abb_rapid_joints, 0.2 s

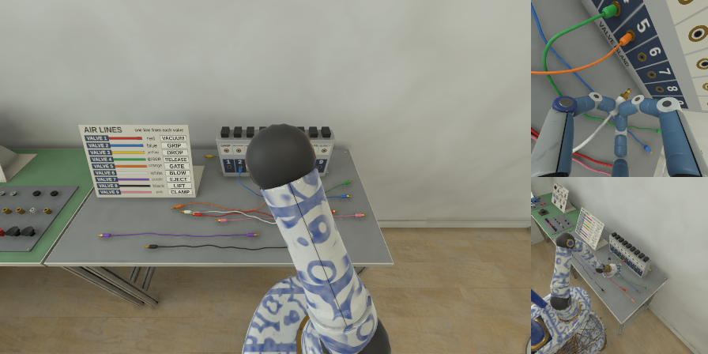R joints -41 36 -35 134 -6 -30 92, 565 48 934, 73 -4 -68, 26 -91 33, 7, tips 0 -15 133, 6 4 129, -10 8 132. Torso joints 572. Base. Head 0 48. Camera 19 150 1595, 67 0 -74, 0 -100 0
MoveAbsJ [-41.4,35.6,-34.9,133.6,-5.7,-29.5,92.0], vmax, fine, tool0;
g_MoveTo 7.2;
Set_thumb [0.0,-14.6,133.0];
Set_index [6.2,3.7,128.8];
Set_middle [-9.8,8.4,132.4];
Set_torso [571.6];
Set_base [0.0,0.0,0.0];
Set_head [0.0,47.9];

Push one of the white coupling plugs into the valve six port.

MoveAbsJ [-36.8,42.1,-32.3,126.8,-10.6,-33.1,92.8], vmax, fine, tool0;
g_MoveTo 0.0;
Set_thumb [0.0,-8.2,128.0];
Set_index [6.4,3.7,129.5];
Set_middle [-5.4,0.3,126.8];
Set_base [0.0,-0.1,0.0];
Set_head [-0.1,47.9];
